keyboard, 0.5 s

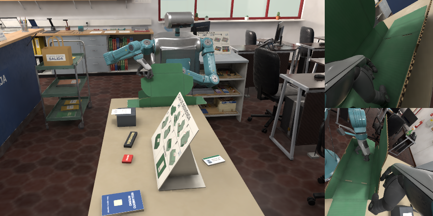R -129 521 1760, -22 97 8, 89 24 -38, 27, tips 16 17 107, 16 75 106, 6 44 74. L 78 716 1828, -1 100 1, 39 0 92, 28, tips 16 -17 106, 16 -77 107, 6 -43 74. Base. Camera 715, 0 39 92, 100 0 0

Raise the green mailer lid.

R> a5 f14 w31 k2 q10 l6 index 0 2 2 L> z7
